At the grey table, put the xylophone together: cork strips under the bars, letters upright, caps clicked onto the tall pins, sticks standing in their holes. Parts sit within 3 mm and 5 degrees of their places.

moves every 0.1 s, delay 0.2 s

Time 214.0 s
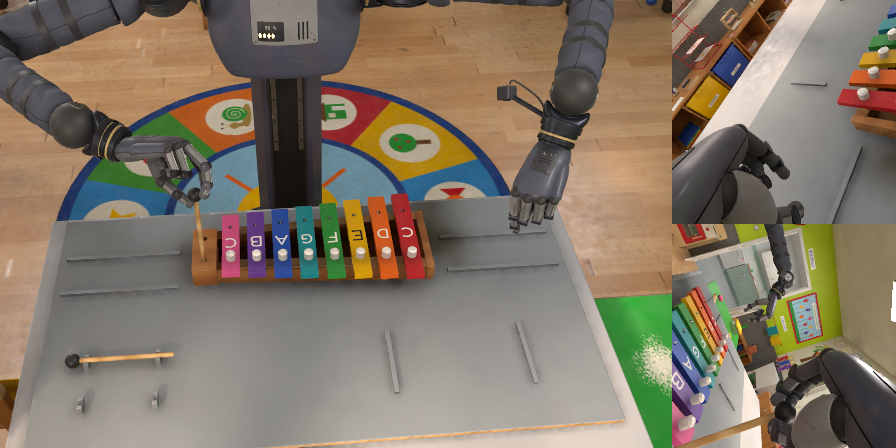C545 R446727492553565445584449521012t515534624i523560625m506563625r490543556l478542551e345710567 L579741496500600500548500588014t515473624i515432626m506457574r490460566l478461559e614688592

R500502500t499506498m500495498
R499506499t498503499i500499500m500496498
R499511499501500499500t498502500i500501501m501497499r500500501l500500501
R499513499t499501500m501498499r500499502l500499502
R499512499t500501500i500501500r500499503l500499503
R500509500r500499503
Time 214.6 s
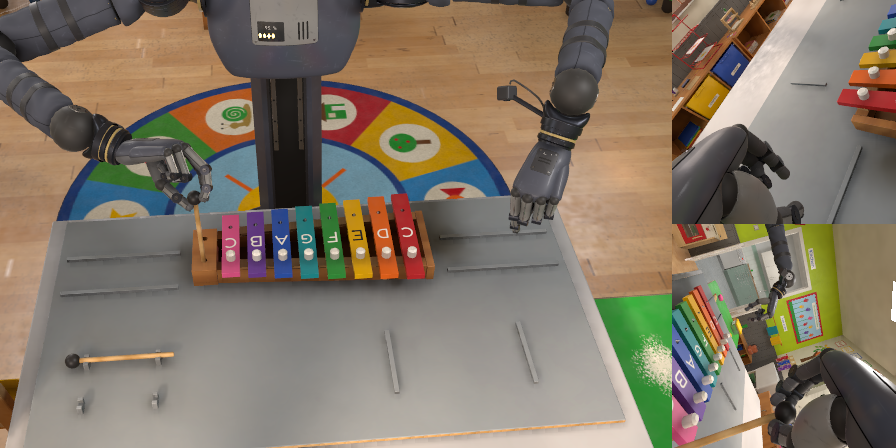C545 R446729492553565445583449521014t514533624i524560625m506563625r490543556l478542551e345711567 L579741496500600500548500588014t515473624i515432626m506457574r490460566l478461559e614688592

R500505500m499499500r500499503l501499502
R500503500t501501500l501499502
Ri500501500r500499502
Rr500499502l500500502
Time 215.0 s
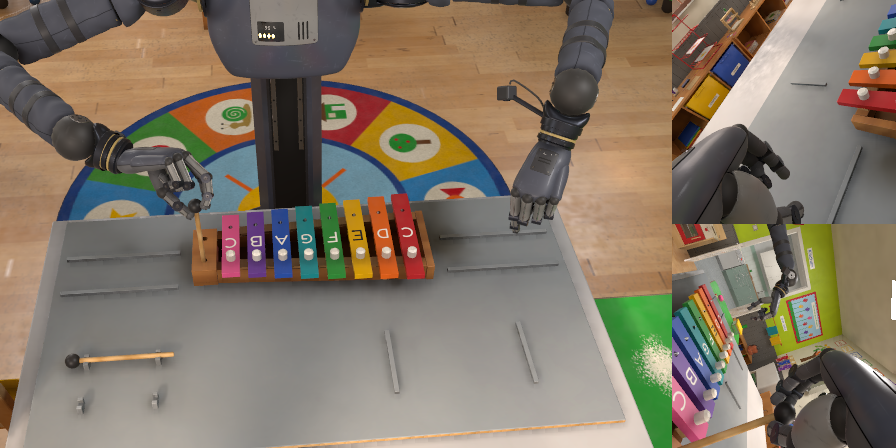C545 R446732491554565446583448521015t514532624i523561625m507563625r490542560l478540554e346713567 L579741496500600500548500588014t515473624i515432626m506457574r490460566l478461559e614688592

Ri500499500l500500502
Ri500499500r500500502
hold
R500501501
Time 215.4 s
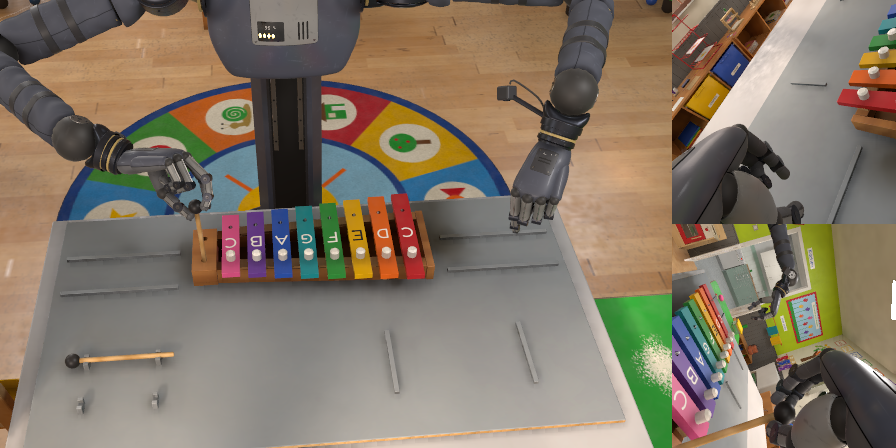C545 R446733491553565446583448520016t515532625i524561625m506564625r490541562l479540556e346713567 L579741496500600500548500588014t515473624i515432626m506457574r490460566l478461559e614688592

R500502501l500500501
R500503500
hold
hold
hold
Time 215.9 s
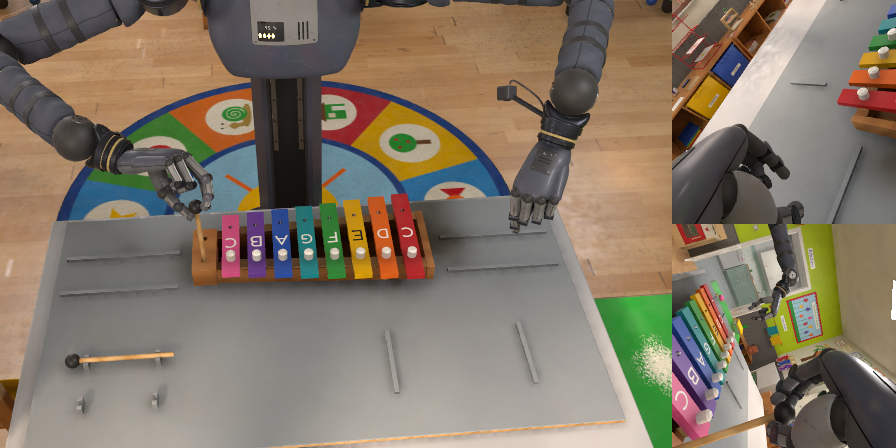C545 R446733491553565446583449521015t515532625i524560625m506564625r490541563l478540557e346713567 L579741496500600500548500588014t515473624i515432626m506457574r490460566l478461559e614688592

Rt500498500i500501500m500501500
Rt501498500
hold
Rt500498500r500500501
Rt499498500i500501500m500501500
hold
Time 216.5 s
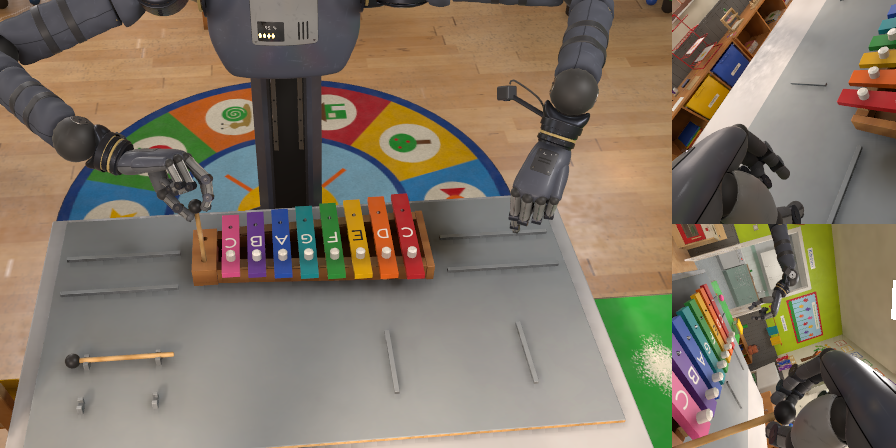C545 R446733491553565446583449520017t515530625i524561625m506564625r490541563l478540558e346714567 L579741496500600500548500588014t515473624i515432626m506457574r490460566l478461559e614688592

Rt499498500
Rt500498500
Rt500498500i500501500m500501500
Rt500498500
Rt500498500
Rt500498500
Rt500498500i500501500m500501500
R501501501t500498500
R501500501t500498500
R501499501t500498500
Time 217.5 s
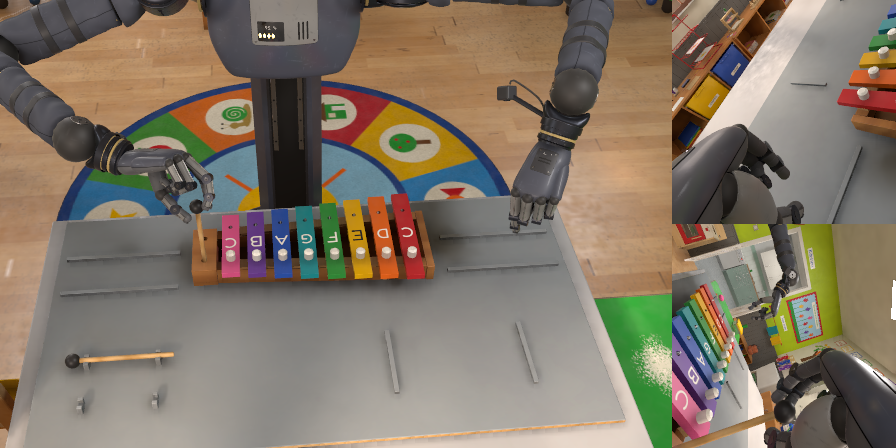C545 R446733491553565446583448521025t514525625i524563625m506566625r490541564l478540558e346714567 L579741496500600500548500588014t515473624i515432626m506457574r490460566l478461559e614688592

R500499502i500501500m500501500
R497497504t499498500
R494494506e495489506
R492492508e494486508
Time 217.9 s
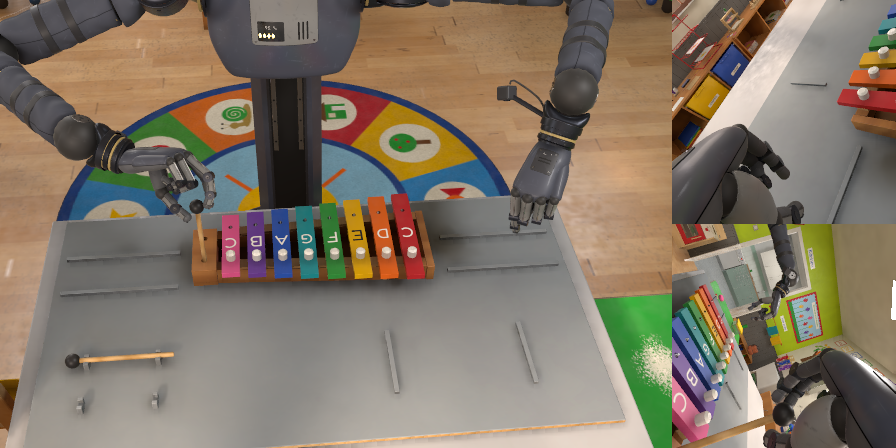C545 R446733492553565446583449521028t514523625i524564625m506567625r490541564l478540558e346713567 L579741496500600500548500588014t515473624i515432626m506457574r490460566l478461559e614688592

R492492508t500499500i500501500m500501500
R495495505
hold
R500501500
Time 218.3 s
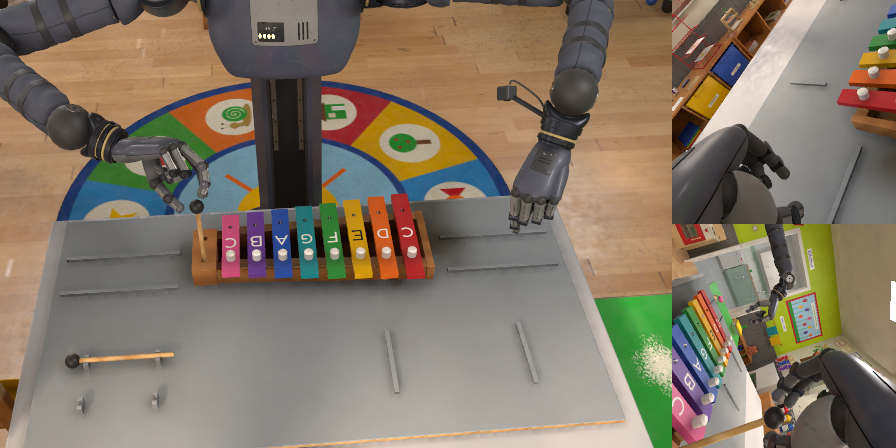C545 R443729495553565446583449520030t513521625i524565625m506568625r490541564l478540558e343709571 L579741496500600500548500588014t515473624i515432626m506457574r490460566l478461559e614688592

Ri500501500m500501500
R500500501t502500500i500507500m500504500r500500502l500500502
R497494503
R494487503501501501500t501500500i500505500r500499501
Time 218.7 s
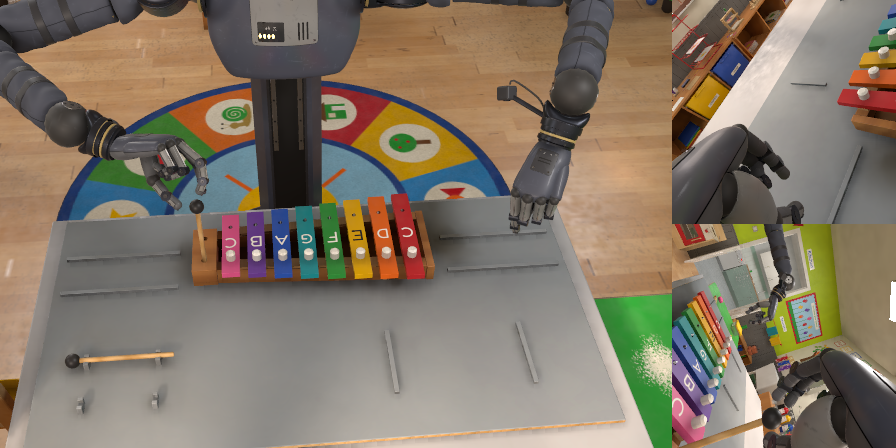C545 R443729495553565446583449520031t513521625i524566625m506569625r490541564l478540558e343708571 L579741496500600500548500588014t515473624i515432626m506457574r490460566l478461559e614688592

R490482496505506503500
R487482486510513505500r500499500
R483493475516520505500
R479507469520524505500
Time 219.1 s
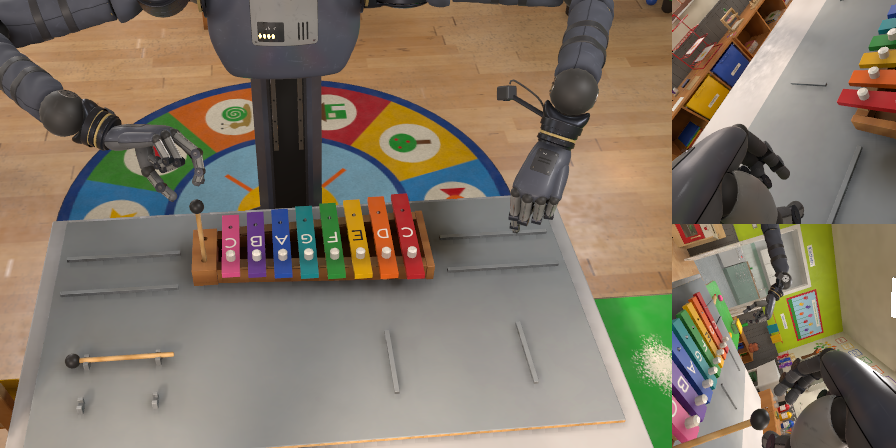C545 R441725496552566446584449519036t515521625i524572625m506572625r490541566l478539560e342705573 L579741496500600500548500588014t515473624i515432626m506457574r490460566l478461559e614688592

R475519465523527504500
R472526462525529502500e507496480
R471530461526530499500e509501478
R471531460525530496500e511504476
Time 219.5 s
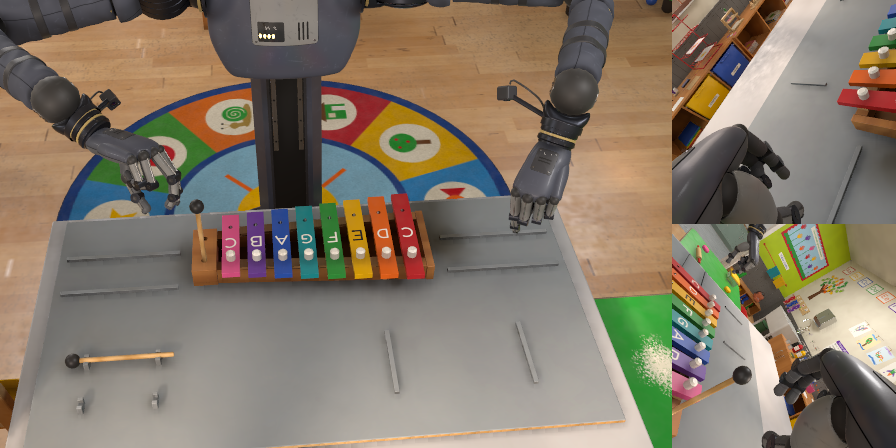C545 R433724485531582452588456481036t515521625i524572625m506572625r490540566l478540560e343701568 L579741496500600500548500588014t515473624i515432626m506457574r490460566l478461559e614688592

R470533460525531493500
R469532460524531490500
R468533461522530487500
R467533462520530484500
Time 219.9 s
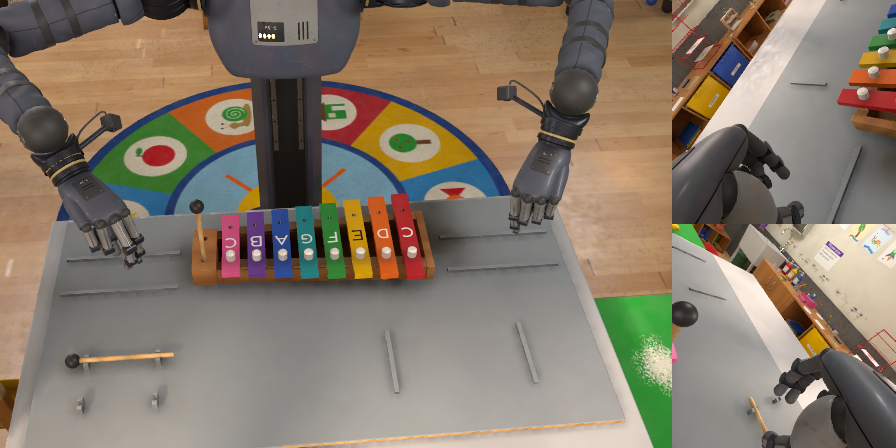C545 R418738467517596479564473428036t515521625i524572625m506572625r490540566l478540560e347703558 L579741496500600500548500588014t515473624i515432626m506457574r490460566l478461559e614688592

R468534463518530482500
R469535465515529481500
R475533472511523484500
R483528482507516488500
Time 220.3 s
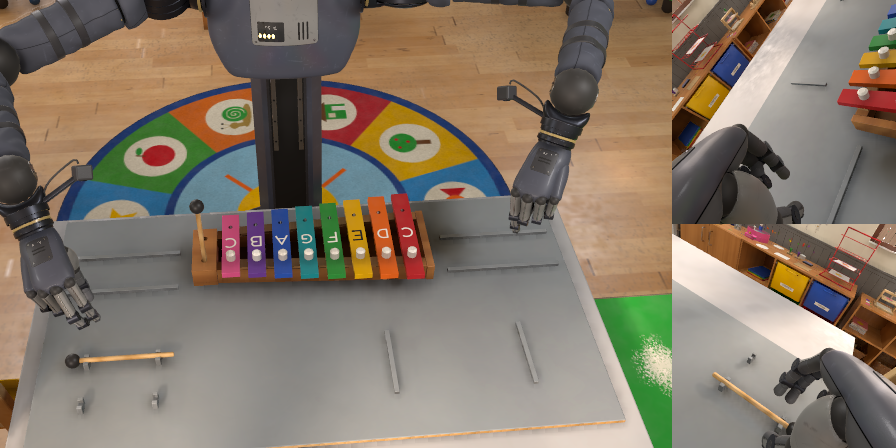C545 R407749453531595497527488405036t515521625i524572625m506572625r490540566l478540560e353708550 L579741496500600500548500588014t515473624i515432626m506457574r490460566l478461559e614688592

R491519491503509493500
hold
hold
hold
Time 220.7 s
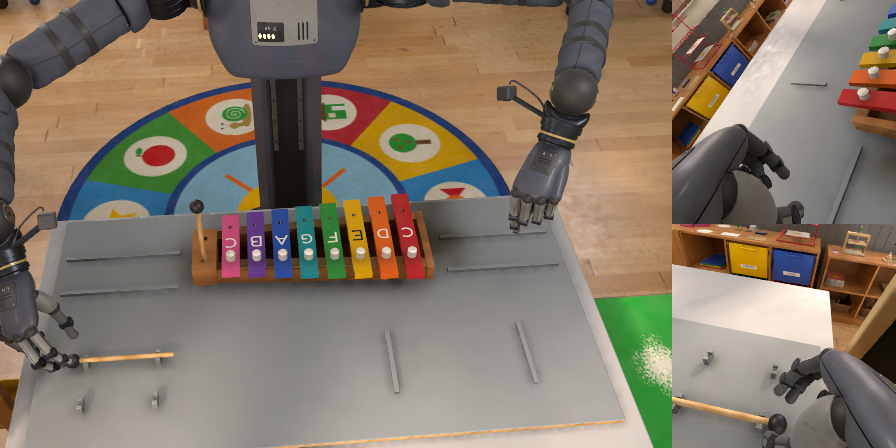C545 R398762442550587498496500400036t515521625i524572625m506572625r490540566l478540560e358713546 L579741495500600500548500588014t515473624i515432626m506457574r490460566l478461559e614688592

R500512500t500501500i500499500m500499500
R500521500t500505499m500498500l501500499
R501520500500499500500t500501500i500501500m501500500l501500500
R500513500i500499500m501500500
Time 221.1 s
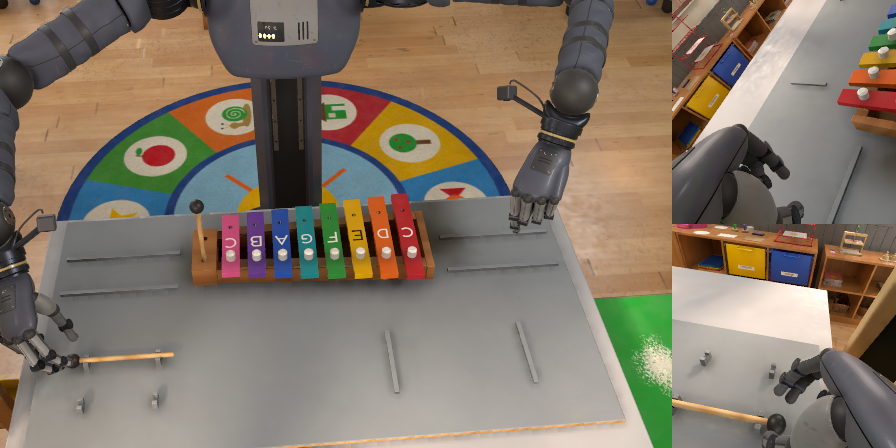C545 R398763442550587498495500400036t515521625i524572625m506572625r490540566l478540560e359714546 L579741496500600500548500588014t515473624i515432626m506457574r490460566l478461559e614688592

R500507501
Ri500499500
Rm499500500
hold
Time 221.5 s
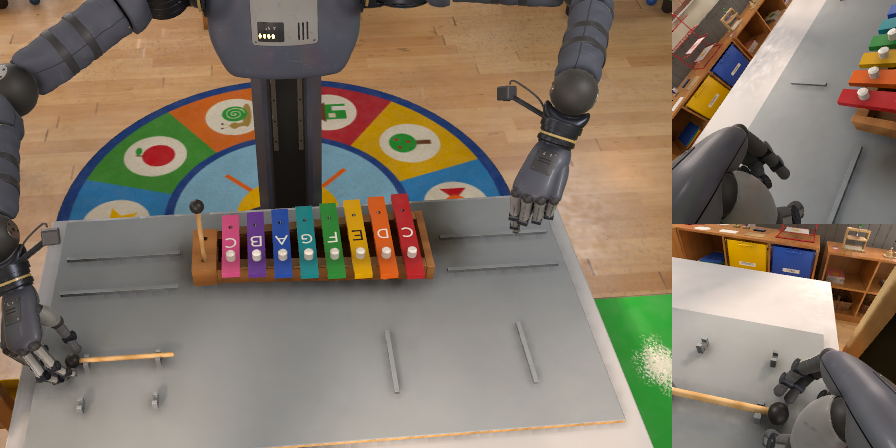C545 R398769442550587498496500400034t515523624i524571625m507572625r490540566l479540560e360717545 L579741496500600500548500588014t515473624i515432626m506457574r490460566l478461559e614688592

Rt500504500i500497500m499496500
Rt500512500i500489500m500488500
Ri500489500
R500502500t500505499i500498500m500498499
Rt501509497i499497499m500497498r500501498l500500498
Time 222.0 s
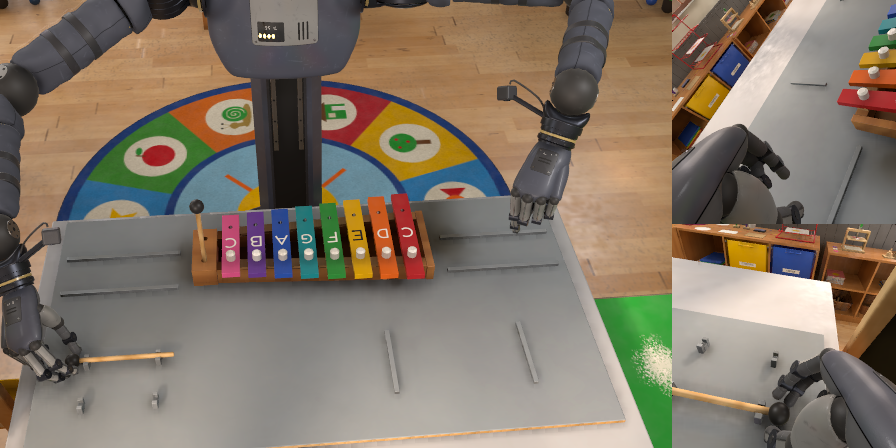C545 R398769442550587498496500400021t515529625i524565625m506565626r490540566l479540560e360717545 L579741496500600500548500588014t515473624i515432626m506457574r490460566l478461559e614688592

Rt501512496i499496498m500496498r500500497
R500499500t501511497l500500497
R500489500i499494498m500495498r500500497e496490500
R501475500500499501500r500500497l501500498
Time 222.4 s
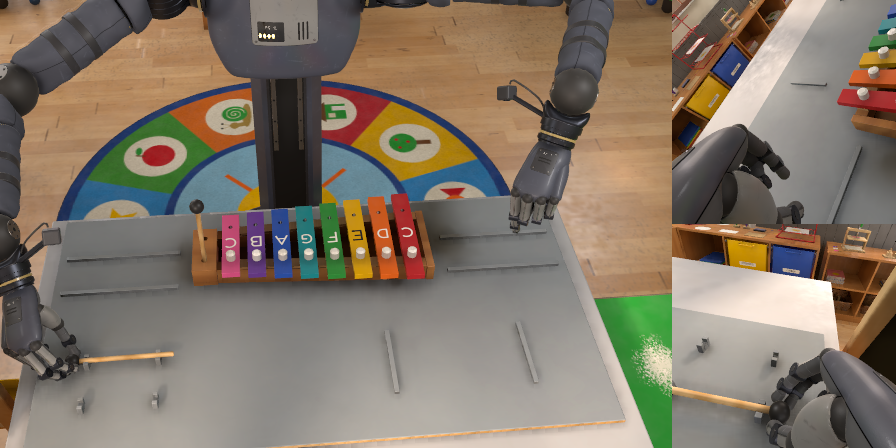C545 R399769443550587498496500400016t515532624i524563625m506563625r490540564l479540558e360717545 L579741496500600500548500588014t515473624i515432626m506457574r490460566l478461559e614688592

R504459504499495504500l501501498
R509448510499490507500r500500497l501501498
R515445518498482513500t501511497l500500498
R521448524496475518500t501513496i499494498m499494498r500500497l500500498
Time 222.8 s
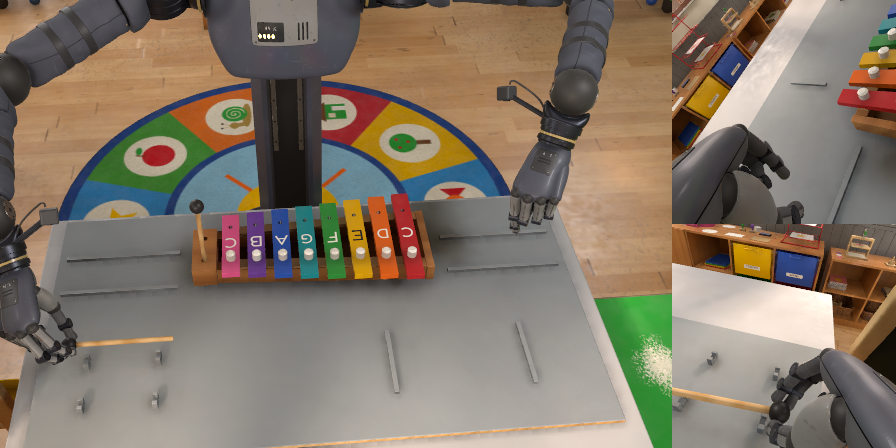C545 R399760443548588499499500400016t515532624i523563625m507563624r491540561l479540556e358712546 L579741496500600500548500588014t515473624i515432626m506457574r490460566l478461559e614688592

R525456529493471520500t501515495i499493498r499501497l500500498e495476501
R527463532490469521500i499492498m499493498l500501498
R527470533488469520500
R526475533486469518500r500501499l500501499
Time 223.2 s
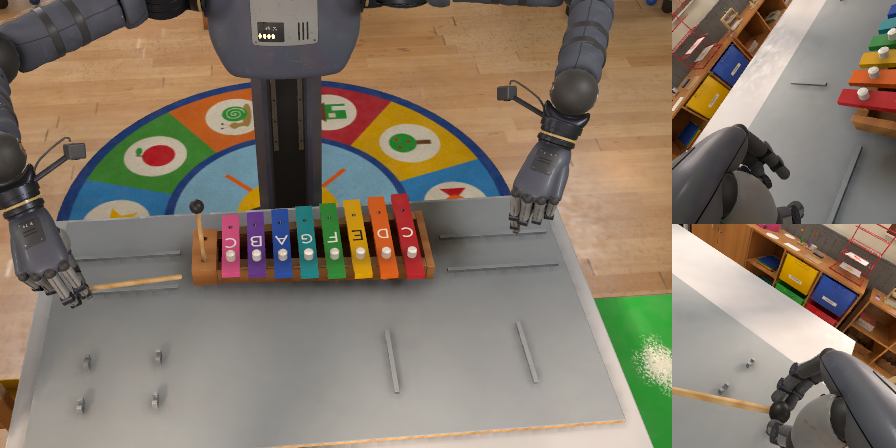C545 R408736455521598504537496407015t515533624i523563625m506563625r490540558l479540553e355702546 L579741496500600500548500588014t515473624i515432626m506457574r490460566l478461559e614688592

R526479534484468516500
R525481535482468514500
R524482535481469511500r500502499
R523483535480469509500
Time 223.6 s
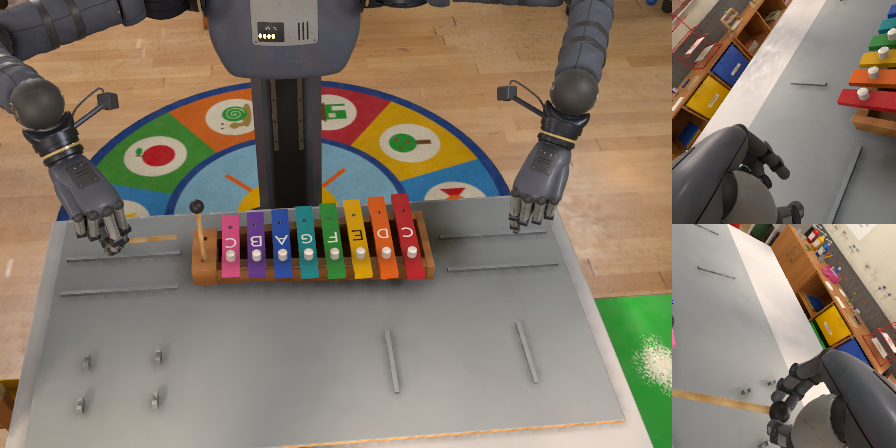C545 R418725468497599485576493435015t515533624i524563625m506563625r490541556l478542552e352698550 L579741496500600500548500588014t515473624i515432626m506457574r490460566l478461559e614688592

R523484535478468506500
R522485535477468503500
R521486535478469501500
R520488534478469498500
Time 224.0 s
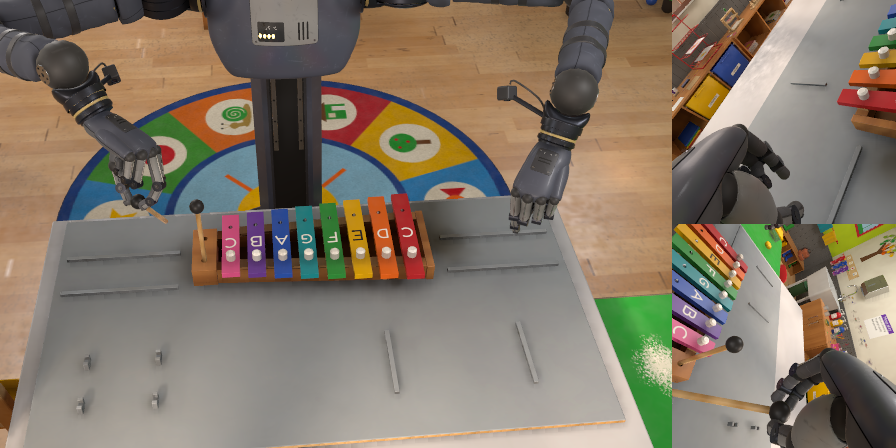C545 R427717482499588453597490479015t515533624i524563625m506563625r490543556l478542551e347697557 L579741496500600500548500588014t515473624i515432626m506457574r490460566l478461559e614688592

R520493533478468495500
R519499531478469492500
R517511527481472491500
R514522522485476491500
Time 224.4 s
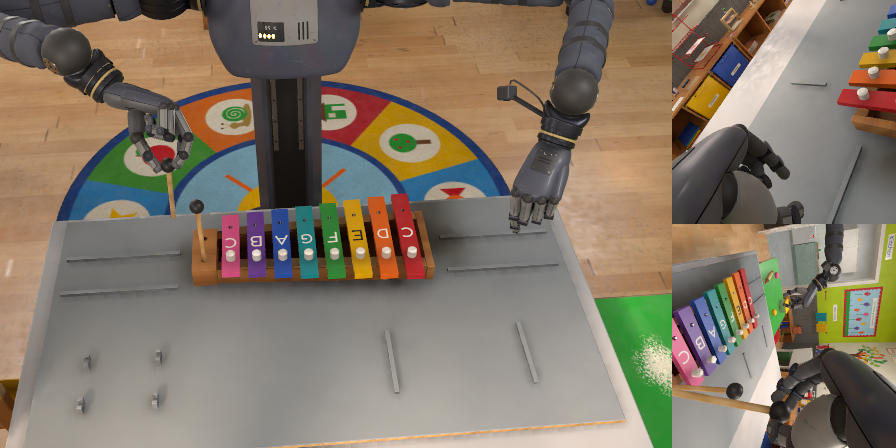C545 R437712496529568433595488529015t515533624i524563625m506563625r490543556l478542551e343697568 L579741496500600500548500588014t515473624i515432626m506457574r490460566l478461559e614688592

R509527513491484493500
R504526505495493496500e499501503
R501516501e500499501
R500506500
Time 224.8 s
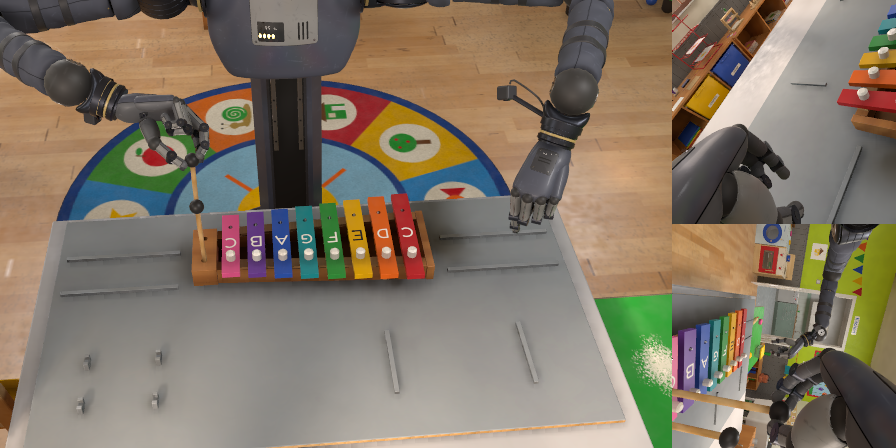C545 R443719505555550434581486557015t515533624i524563625m506563625r490543556l478542551e341699575 L579741496500600500548500588014t515473624i515432626m506457574r490460566l478461559e614688592

hold
hold
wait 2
R499503500501500499500
R499505499502500498500
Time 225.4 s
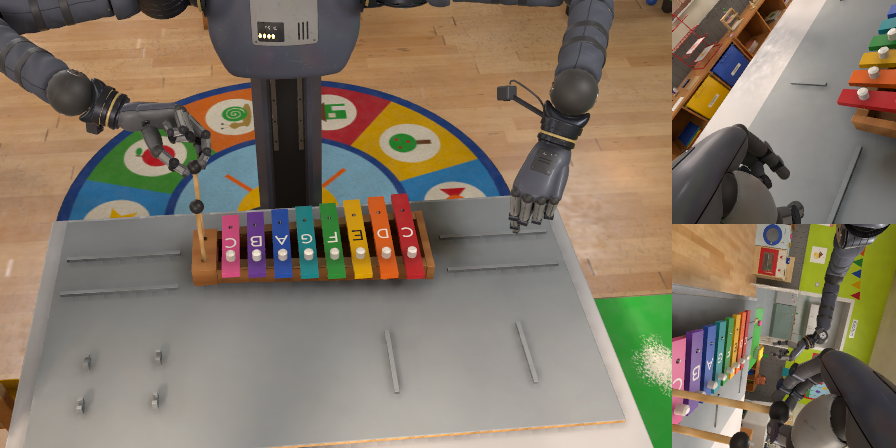C545 R443722505556549433581486558015t515533624i524563625m506563625r490543556l478542551e341699575 L579741496500600500548500588014t515473624i515432626m506457574r490460566l478461559e614688592

hold
hold
Rt500514496
hold
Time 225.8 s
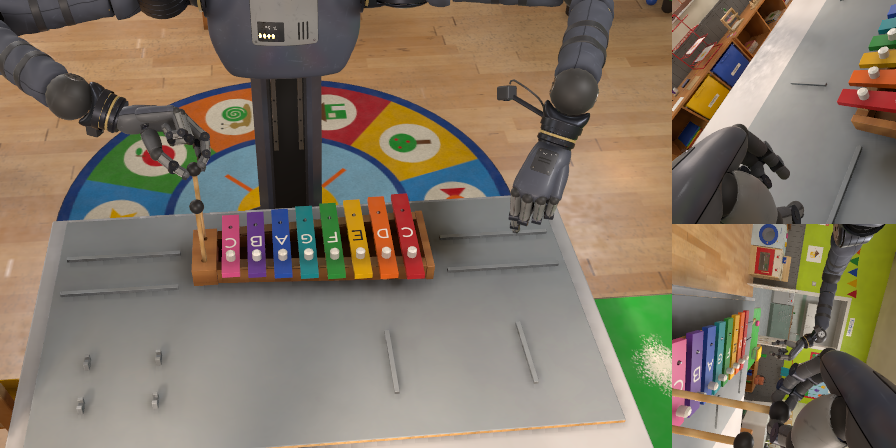C545 R443723504557550434580484557015t515533624i524563625m506563625r490543556l478542551e341700575 L579741496500600500548500588014t515473624i515432626m506457574r490460566l478461559e614688592

R500502501
R500503501t500509497i499494498m501496498l500500499
R500504500
R500506500
